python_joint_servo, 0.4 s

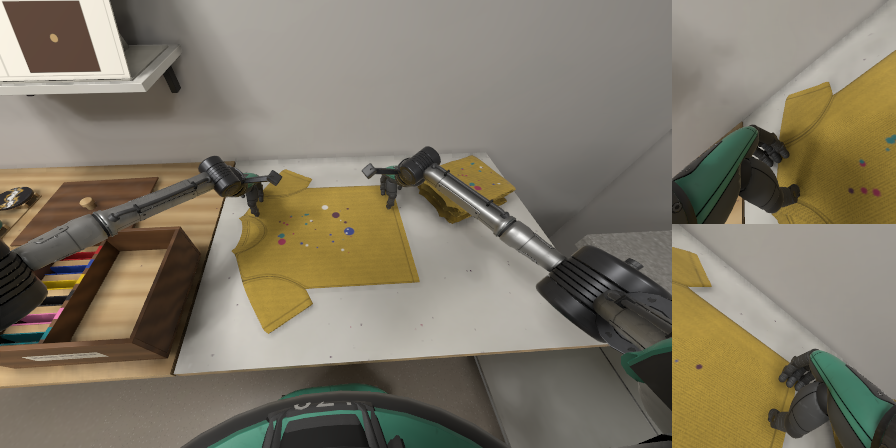R joints 44 32 -47 77 29 -59 36, 610 -202 846, -1 1 -100, 100 -2 -1, 40, tips 15 19 124, 21 74 125, 4 74 125, -12 75 122, -28 77 109. L joints 63 36 -79 76 39 -51 53, 611 170 846, 0 0 -100, -100 1 0, 40, tips 15 -20 125, 21 -74 126, 4 -75 125, -12 -75 122, -27 -77 109. Torso joints 321. Base. Head -5 48. Camera 100 -7 1371, 63 -6 -78, -9 -100 0
right.servo_j([0.770, 0.556, -0.824, 1.337, 0.510, -1.029, 0.624])
right.gripper.move(0.040)
right.move_thumb(0.015, 0.019, 0.124)
right.move_index(0.021, 0.074, 0.125)
right.move_middle(0.004, 0.074, 0.125)
right.move_ring(-0.012, 0.075, 0.122)
right.move_little(-0.028, 0.077, 0.109)
left.servo_j([1.101, 0.634, -1.378, 1.335, 0.678, -0.891, 0.921])
left.gripper.move(0.040)
left.move_thumb(0.015, -0.020, 0.125)
left.move_index(0.021, -0.074, 0.126)
left.move_middle(0.004, -0.075, 0.125)
left.move_ring(-0.012, -0.075, 0.122)
left.move_little(-0.027, -0.077, 0.109)
torso.move(0.321)
base.move(0.000, 0.000, 0.000)
head.move(-0.086, 0.836)

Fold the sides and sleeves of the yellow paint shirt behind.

right.servo_j([0.769, 0.553, -0.827, 1.328, 0.509, -1.024, 0.623])
right.gripper.move(0.015)
right.move_thumb(0.016, 0.038, 0.120)
right.move_index(0.021, 0.065, 0.124)
right.move_middle(0.004, 0.069, 0.124)
right.move_ring(-0.012, 0.068, 0.122)
right.move_little(-0.028, 0.070, 0.109)
left.servo_j([1.099, 0.629, -1.381, 1.324, 0.680, -0.888, 0.917])
left.gripper.move(0.023)
left.move_thumb(0.016, -0.032, 0.123)
left.move_index(0.021, -0.066, 0.124)
left.move_middle(0.004, -0.072, 0.125)
left.move_ring(-0.012, -0.068, 0.122)
left.move_little(-0.027, -0.071, 0.109)
